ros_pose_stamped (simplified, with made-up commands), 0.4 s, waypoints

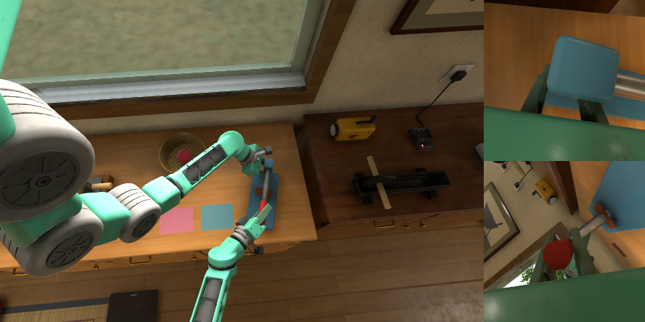R 353 245 888, 77 59 -25, -40 15 -90, 23. L 405 393 821, 57 -24 -79, -38 -92 0, 40. Base. Camera 214 60 1688, 10 43 -90, 97 -23 0
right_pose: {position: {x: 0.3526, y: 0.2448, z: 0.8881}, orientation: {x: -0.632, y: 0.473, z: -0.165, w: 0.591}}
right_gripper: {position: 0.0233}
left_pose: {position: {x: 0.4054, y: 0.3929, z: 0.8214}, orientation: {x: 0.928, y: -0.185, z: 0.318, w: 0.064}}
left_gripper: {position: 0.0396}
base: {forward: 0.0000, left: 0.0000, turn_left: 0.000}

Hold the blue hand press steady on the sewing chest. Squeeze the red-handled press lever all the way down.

right_pose: {position: {x: 0.3509, y: 0.2421, z: 0.8788}, orientation: {x: -0.625, y: 0.479, z: -0.162, w: 0.595}}
right_gripper: {position: 0.0604}
left_pose: {position: {x: 0.4051, y: 0.3961, z: 0.8224}, orientation: {x: 0.928, y: -0.185, z: 0.318, w: 0.064}}
left_gripper: {position: 0.0758}
base: {forward: 0.0002, left: 0.0003, turn_left: 0.000}
